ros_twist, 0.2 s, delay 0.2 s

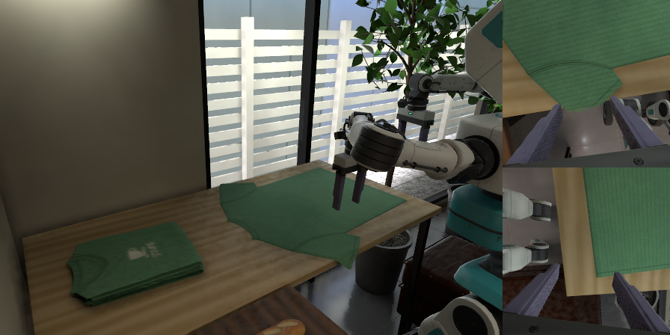R 403 -2 244, 0 0 -100, 100 -3 0, 86. L 285 371 167, 7 1 -100, 16 -99 0, 77. Base. Camera -490 1043 658, 85 -38 -36, -40 -91 0

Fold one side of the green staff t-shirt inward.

right_twist: {linear: {x: 0.014, y: -0.007, z: -0.009}, angular: {x: 0.00, y: 0.01, z: -0.63}}
right_gripper: {position: 0.083}
left_twist: {linear: {x: -0.018, y: 0.005, z: -0.032}, angular: {x: -0.02, y: -0.06, z: 0.06}}
left_gripper: {position: 0.071}
cmd_vel: {linear: {x: 0.000, y: 0.000}, angular: {z: 0.00}}
